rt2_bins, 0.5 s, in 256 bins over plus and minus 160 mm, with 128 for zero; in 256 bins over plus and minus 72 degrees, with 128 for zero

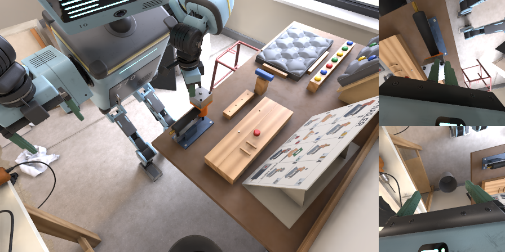R 340 -344 363, 0 0 -100, 0 100 0, 110. L 371 58 190, -1 0 -100, -85 53 1, 14. Base. Camera 787 -312 768, -45 37 -82, 71 69 -8

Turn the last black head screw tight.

0 128 128 128 128 128 128 0 128 128 128 128 128 127 255 128 128 128
